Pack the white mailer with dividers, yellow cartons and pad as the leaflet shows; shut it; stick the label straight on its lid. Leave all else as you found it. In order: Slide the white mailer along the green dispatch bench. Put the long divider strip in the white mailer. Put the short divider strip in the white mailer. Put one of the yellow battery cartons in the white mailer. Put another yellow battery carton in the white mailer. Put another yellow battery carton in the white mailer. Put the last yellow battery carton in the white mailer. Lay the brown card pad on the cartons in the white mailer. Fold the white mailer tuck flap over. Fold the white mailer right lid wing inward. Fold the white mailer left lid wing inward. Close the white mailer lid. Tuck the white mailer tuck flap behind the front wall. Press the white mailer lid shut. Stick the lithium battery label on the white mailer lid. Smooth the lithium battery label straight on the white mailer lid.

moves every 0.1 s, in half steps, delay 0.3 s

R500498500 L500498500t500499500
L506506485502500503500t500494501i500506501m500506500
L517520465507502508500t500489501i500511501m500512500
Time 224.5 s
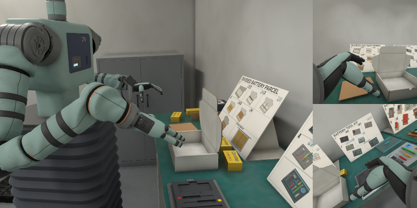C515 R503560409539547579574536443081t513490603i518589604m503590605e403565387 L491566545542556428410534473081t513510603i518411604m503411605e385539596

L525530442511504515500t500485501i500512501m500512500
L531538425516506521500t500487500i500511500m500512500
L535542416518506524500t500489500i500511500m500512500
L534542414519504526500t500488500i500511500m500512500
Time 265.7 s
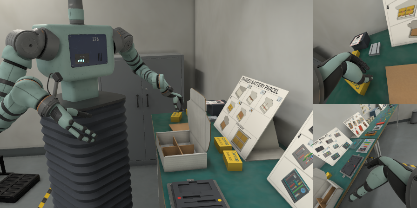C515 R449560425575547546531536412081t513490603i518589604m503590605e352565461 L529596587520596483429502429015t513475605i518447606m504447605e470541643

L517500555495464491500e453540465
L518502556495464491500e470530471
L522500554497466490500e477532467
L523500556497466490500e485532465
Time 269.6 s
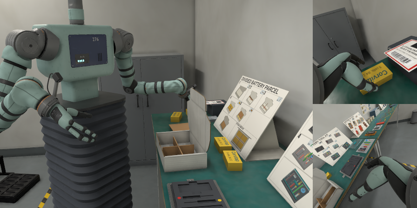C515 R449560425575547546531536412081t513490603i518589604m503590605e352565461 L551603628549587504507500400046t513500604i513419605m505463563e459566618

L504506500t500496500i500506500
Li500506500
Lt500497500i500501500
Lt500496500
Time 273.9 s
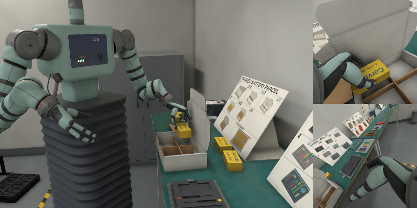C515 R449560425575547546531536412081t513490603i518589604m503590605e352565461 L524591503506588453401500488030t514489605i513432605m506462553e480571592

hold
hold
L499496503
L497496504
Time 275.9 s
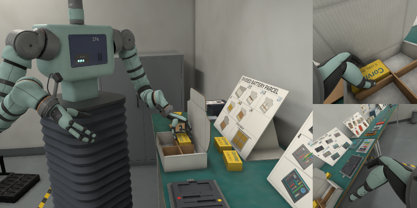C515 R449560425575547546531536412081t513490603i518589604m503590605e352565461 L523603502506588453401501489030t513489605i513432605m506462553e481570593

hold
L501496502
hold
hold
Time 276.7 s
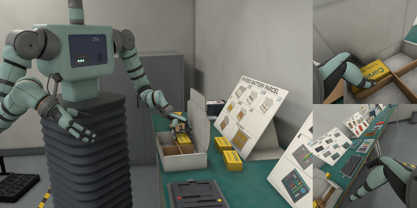C515 R449560425575547546531536412081t513490603i518589604m503590605e352565461 L523603502505588453401500489030t514489605i513432605m506462553e481570593

Lt500501500
Lt500501500i500498500
Lt500502500i500498500
Lt500504500i500496500
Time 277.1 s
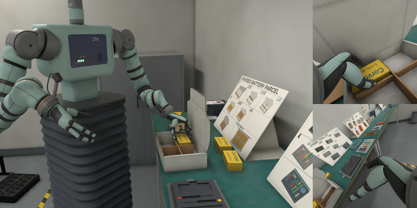C515 R449560425575547546531536412081t513490603i518589604m503590605e352565461 L523603502505588453401500489032t514490605i513430605m506462553e481570593

Lt499505500
hold
Lm500501502
Lt500501500m500501505
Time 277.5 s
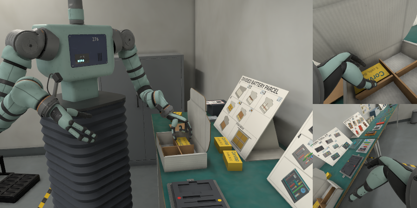C515 R449560425575547546531536412081t513490603i518589604m503590605e352565461 L523603502506588453401500489035t514492605i513428605m506462553e481570593

Lt500499500
Lm500500505
Lm500500505
hold
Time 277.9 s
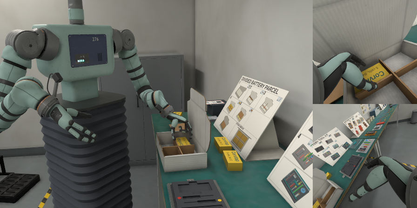C515 R449560425575547546531536412081t513490603i518589604m503590605e352565461 L523603502506588453401501489038t513496605i513427605m506463556e481570593

Lt500502500i500498500
L493478504t500507500i500493500
L484454504t500510500i500490500
L474448526500502500500
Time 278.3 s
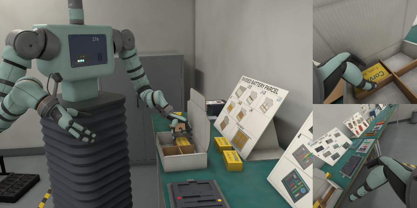C515 R449560425575547546531536412081t513490603i518589604m503590605e352565461 L523603502506588453401501489037t513495605i513427605m506463562e481570593

L463454557498504501500e480492557
L467468583500506500500e486478588
L480486599500508500500
L490500604500508500500
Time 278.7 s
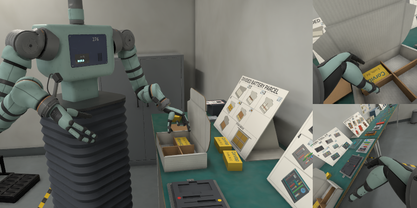C515 R449560424575547546531536412081t513490603i518589604m503590605e352565461 L519594506505588453401500490052t513504605i513417605m506463562e477571595

L495506606500510500500
L499506604500510500500e500414615
L501506603500510500500e502402605
L502506602500510500500e499394592
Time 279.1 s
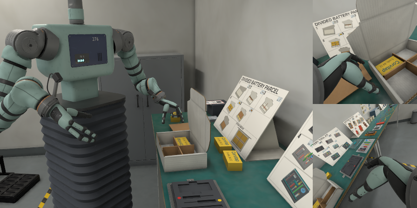C515 R449560425575547546531536412081t513490603i518589604m503590605e352565461 L515592528502588453400500496052t513505605i513416605m506463562e475563617

L505504603500510500500
L507504602500512500500
L509506601500512500500
L510506600500510500500
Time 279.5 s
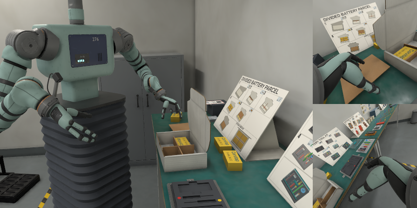C515 R449560425575547546531536412081t513490603i518589604m503590605e352565461 L515594548499588452400500503052t513505605i513416605m506463562e474542641

L510504600500510500500
L511504602500510500500
L513506601500510500500
L516504597500510500500
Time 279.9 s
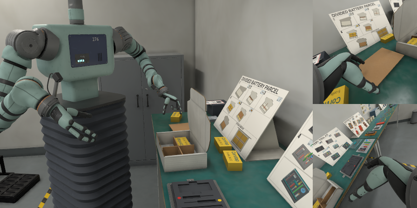C515 R449560425575547546531536412081t513490603i518589604m503590605e352565461 L517595571494588453401500512052t513505605i513416605m506463562e471519653

L518502593498510501500
L522502575500508500500
L525500552500506500500
L519498526
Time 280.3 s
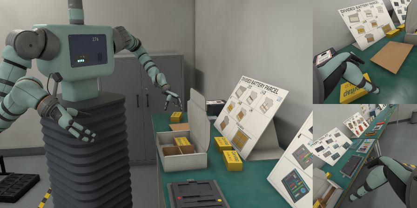C515 R449560425575547546531536412081t513490603i518589604m503590605e352565461 L520596597490588453402500522052t513505605i513416605m506463562e465507657

L508496507
hold
hold
hold
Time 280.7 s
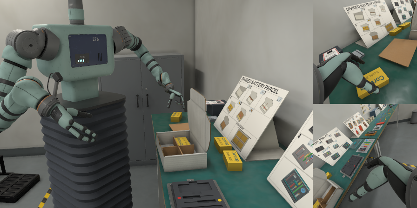C515 R449560425575547546531536412081t513490603i518589604m503590605e352565461 L525597607487587453403500525052t513505605i513416605m506463562e465505657

hold
L499498498
L500498496
hold
L499498498
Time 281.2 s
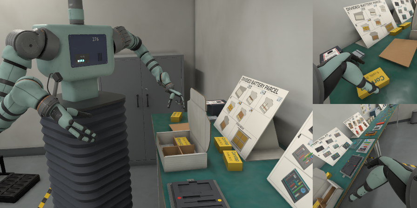C515 R449560425575547546531536412081t513490603i518589604m503590605e352565461 L525597607488588453403500525052t513505605i513416605m506463562e465505657

hold
hold
L499512498t500497500i500504500
L499528498t500495500i500505500
L499534498i500505500
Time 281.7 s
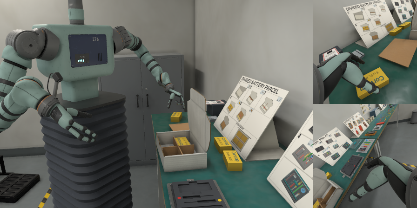C515 R449560425575547546531536412081t513490603i518589604m503590605e352565461 L525597607488588453403500525052t513505605i513416605m506463562e465505657

L500534500t499496500i500505500
L500530500t500496500i500505500
L500522500t500496500i500505500
L500510500t500496500i500505500
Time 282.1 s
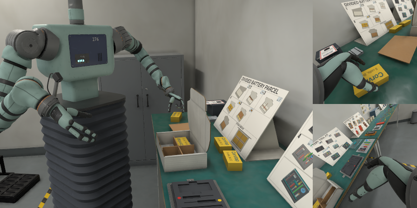C515 R449560425575547546531536412081t513490603i518589604m503590605e352565461 L525604606488587453403500525045t513500605i513422605m506463562e465511656

Lt500497500i500505500
L499498498t500497500i500505500
Lt500497500i500505500
Lt500497500i499500500
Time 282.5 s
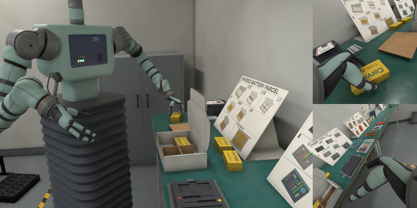C515 R449560425575547546531536412081t513490603i518589604m503590605e352565461 L525608607488587453403500525038t513496605i513428605m506463562e466515655

Lt500497500i500499500
Lt500497500
Lt500496500
Lt500496500
Lt500501500
Lt500496500i500506500
Lt501490499i501511499m500500497
Lt501486498i501514498
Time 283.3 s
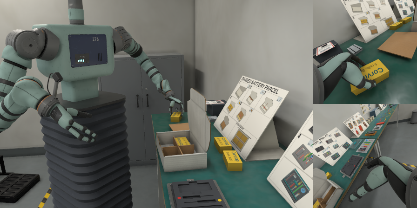C515 R449560425575547546531536412081t513490603i518589604m503590605e352565461 L525608607488588453403500525031t513490605i513430605m506463562e466516655

hold
Lt500485498i501514498m500500497
hold
Lm500500497
Lt501485498m500500497
hold
hold
L500496500m500499498
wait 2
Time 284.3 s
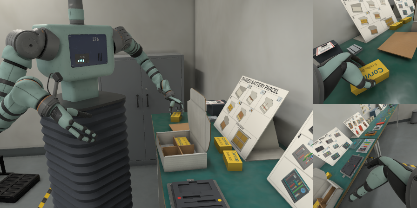C515 R449560425575547546531536412081t513490603i518589604m503590605e352565461 L525608607488588453403500525029t513489605i513432605m506463555e466516655

L498468497
L498440488
L496438456500496500500
L492446424499494498500
L488460406499492498500
L487476399500492500500e532512491
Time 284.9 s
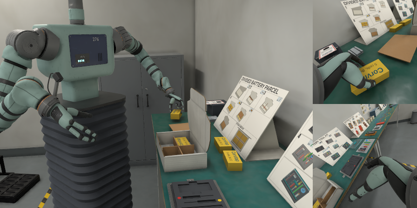C515 R449560425575547546531536412081t513490603i518589604m503590605e352565461 L525602606488588453403500525030t513489605i512432605m506462553e466510656

L485484396498492501500e541526486
L485486396497490499500e540542482
L484486399500490500500e539556476
L484486399500490500500e532572471
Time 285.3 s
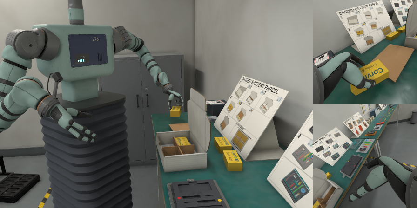C515 R449560425575547546531536412081t513490603i518589604m503590605e352565461 L522594586491588453402500519030t512489604i512432605m506462553e470508655

L483486397500490500500
L484486399500490500500
L482486400500488500500
L481484398500488500500e505614419
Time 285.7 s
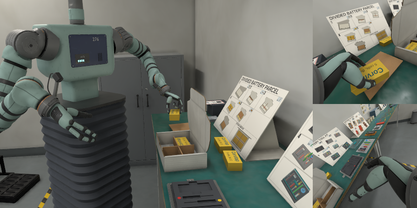C515 R449560425575547546531536412081t513490603i518589604m503590605e352565461 L519592563495587452401500511030t512489604i512432605m506462553e478521650

L481484398500490500500e502608405
L481486398500490500500e492602392
L480486399500488500500e485590380
L478486400500488500500e480574376
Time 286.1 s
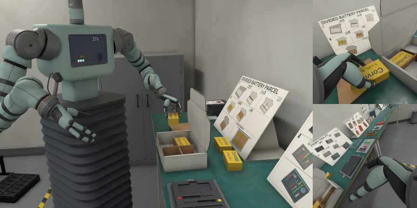C515 R449560425575547546531536412081t513490603i518589604m503590605e352565461 L515590540499587451400500502030t512489604i512432605m506462553e480546635

L477488403500490500500e480558378
L478494409500492500500e480540387
L482508435500494500500e486522425
L488518466
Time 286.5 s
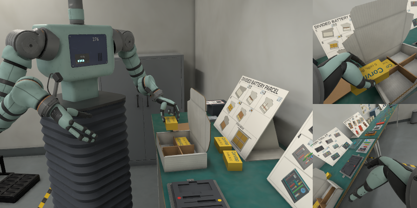C515 R449560425575547546531536412081t513490603i518589604m503590605e352565461 L511588517503588452400500493030t512489604i512432605m506462553e477567609

L494514490
L498502501
hold
hold
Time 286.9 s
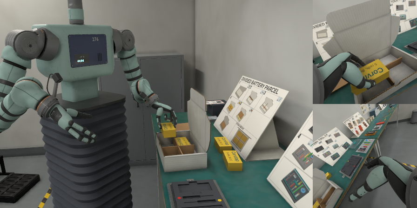C515 R449560424575547546531536412081t513490603i518589604m503590605e352565461 L507590501506588453401500488030t512489604i512432605m506462553e474573591

hold
hold
L500496504
hold
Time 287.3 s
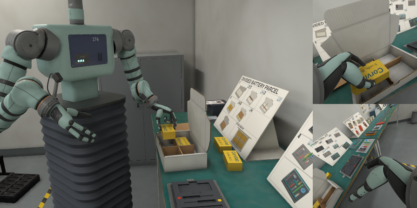C515 R449560425575547546531536412081t513490603i518589604m503590605e352565461 L507591501505588452401500489030t512489604i512432605m506462553e474573591

hold
hold
L498512501502498499500
L499526498
